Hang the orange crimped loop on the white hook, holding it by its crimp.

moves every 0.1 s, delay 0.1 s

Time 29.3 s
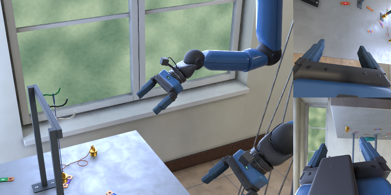C527 R499678581426556463555518419094e616651633 L542679458429570491462472588094e635652523

hold
B502499502
B507498506
B514496513
B521494519
B527492524
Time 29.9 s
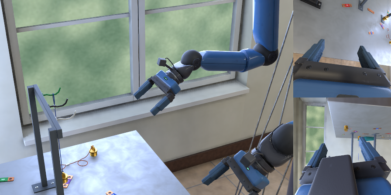C527 R494678576427556460558519421094e609651632 L542679455429569489459472586094e631652523

B532491528
B535490531
B536490532
B537490533
B536490533
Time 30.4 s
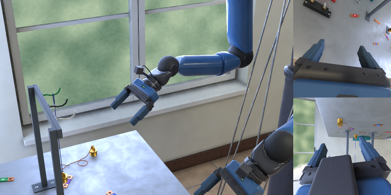C527 R475678557433556452567518428094e583651626 L536679442431570481449472581094e618652521

B533490530
B529491527
B525493523
B519495517
B512496511
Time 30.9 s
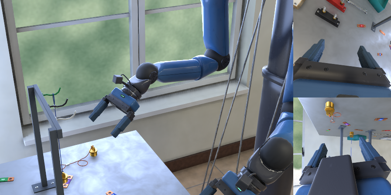C527 R462679540438557446574518435094e563651620 L534679432433570474441472576094e608652518

B505498505
hold
hold
hold
hold
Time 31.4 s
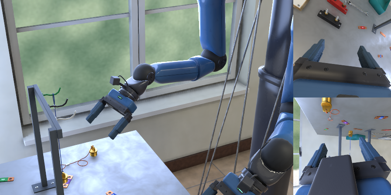C527 R462678539438556445574518435094e561651619 L535679431433570473440472575094e608652518

hold
hold
hold
hold
R499501500504497501460
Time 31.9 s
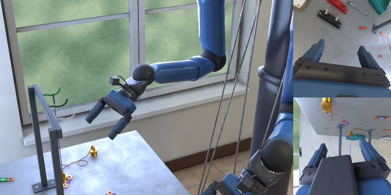C527 R461678539438556445574518435094e561651619 L534679431433570473440472575094e607652518

R496503499509493503460
R493505498515490505460
R491506498519487506500
R489506498521483506460
R489507498523481506460
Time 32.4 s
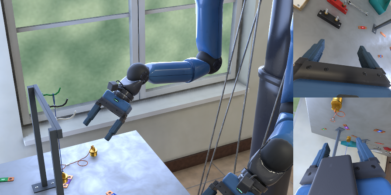C527 R457681538444566450583542462062e555652614 L534679431433570473440472575094e607652518

R489506498523479505465
R488505497523478505500
R488504497522477505500
R488504497521477504500
R488504498521476503500
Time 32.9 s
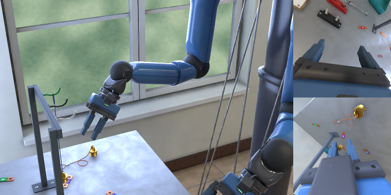C527 R451684536456580460581555519027e541652605 L535679431433570473440472575094e608652518

R488503498520475503500
R488503498519474503500
R488503498518474502500
R488503497517474500500
R488503497516473500500
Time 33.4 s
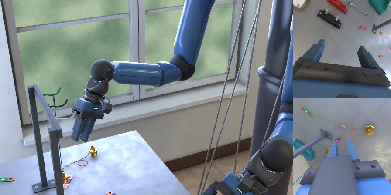C527 R444686535469591472555541573027e527648595 L535679431433570473440472575094e607652518

R489504498515472500500
R489505498515471499500
R490507498514471498500
R492509499513471497500
R494511500512471496500
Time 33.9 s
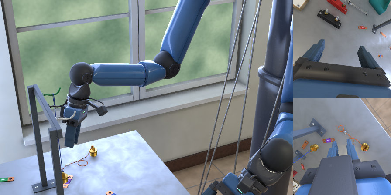C527 R438690534483597485507516598027e514642587 L534679431433570473440472575094e608652518

R496512500511471496500
R498513500509472495500
R499512501508475495500
R500509501506479496500
R501507501505483496500
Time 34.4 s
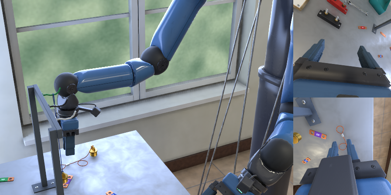C527 R437697534497600497459502591027e505636580 L534679431433570473440472575094e607652518

R501505501503488497500
R501503500502492498500
hold
R500500500
hold
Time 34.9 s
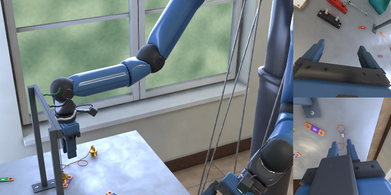C527 R437699534500600500447500585027e503634579 L534679431433570473440472575094e608652518

hold
R499505501
R499512502500499500500
R499516502
R499516501499499501500
R499514500
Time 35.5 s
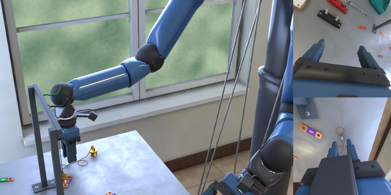C527 R437705535500600500446500584027e502633579 L534679431433570473440472575094e608652518

R501512501
R500508500
R500505500
hold
R501501500
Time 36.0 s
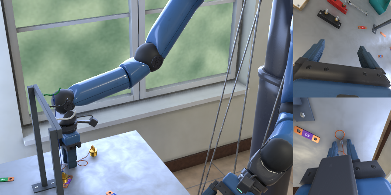C527 R437709535499600500446500584027e502632578 L535679431433570473440472575094e608652518

R501501500500500500472
hold
hold
hold
hold
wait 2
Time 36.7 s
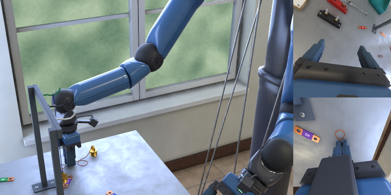C527 R437709535499600500446500584006e502633578 L535679431433570473440472575094e607652518

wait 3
R501492501
R502482501499500501500
R504474503494498504500
R507471506490496508500
R510469509488496510500
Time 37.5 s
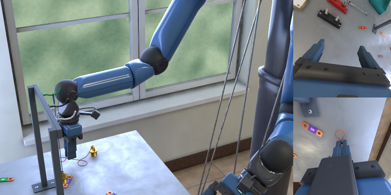C527 R438699536493599491443503582006e510640585 L534679431433570474440472575094e607652518

R515466511486495512500
R518463513485495513500
R520460515484494515500
R521456516483494517500
R520451515482494518500
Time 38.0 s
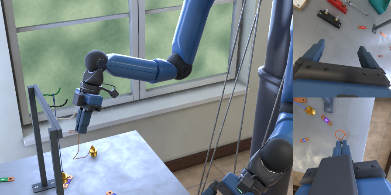C527 R448678544470587461433510574006e533650602 L534679431433570474440472575094e607652518

R517448512482494519500
R512445509482494520500
R508443506482495521500
R503445502482496521500
R500449500484496519500
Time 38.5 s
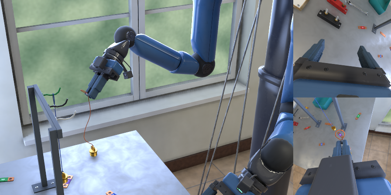C527 R455648548449554433423507564006e552652611 L535679431433570473440472575094e608652518

R499456500487497516500
R499465500489499514500
R499475500492499510500
R499483500495499506500
R500491500497500503500
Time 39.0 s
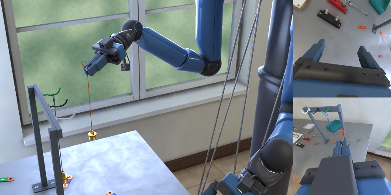C527 R454631548443529423420501560006e556652611 L535679431433570473440472575094e608652518

R500497500
hold
hold
hold
hold
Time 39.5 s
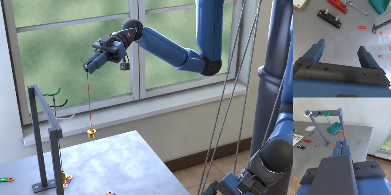C527 R454630548442528423420501560006e556652612 L534679431433570473440472575094e608652518

hold
hold
hold
R501500495500501500500
R502500489500502500500
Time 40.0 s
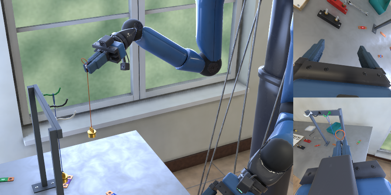C527 R454630547442528424421501561006e556652612 L534679431433570473440472575094e608652518

R504499484501504500500
R505499479501506499500
R506500472500507499500
R507500466500508499500
R508499460501508499500
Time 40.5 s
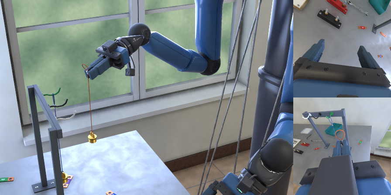C527 R457630534434530431428501570006e554652613 L535679431433570473440472575094e608652518

R509499455501507500500
R510499449501507500500
R511499445501508499500
R511499447501509499500
R510500452501510499500
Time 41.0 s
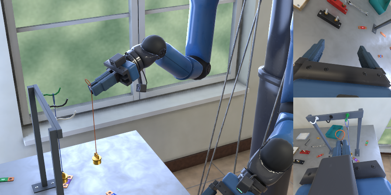C527 R463630506424532443440500580006e543651599 L534679431434570473440472575094e607652518

R509499459501510499500
R508499465501510499500
R506499471501509499500
R505499477500506499500
R504499484500504499500
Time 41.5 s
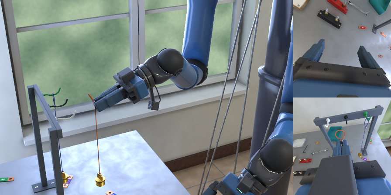C527 R467630487416534457455500589006e539646580 L535679431433570473440472575094e608652518

R503499489500503500500
R502499494
hold
hold
hold
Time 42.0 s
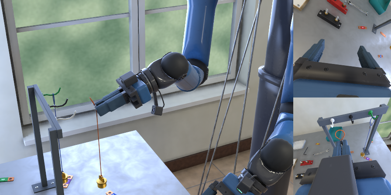C527 R468630484415534460457500590006e539645576 L535679431433570473440472575094e608652518

hold
hold
hold
hold
hold
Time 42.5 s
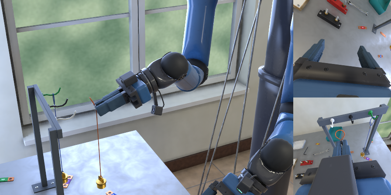C527 R468630484415534460457500590006e539645576 L534679431433570473440472575094e608652518

hold
R497499496
R494499491
R492499488
R490499486
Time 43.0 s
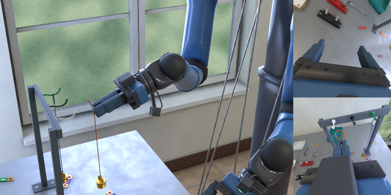C527 R466630481415534460457500590006e537644573 L535679431433570473440472575094e608652518

R489500486
R489501487
R489502488
R488504489
R489508491
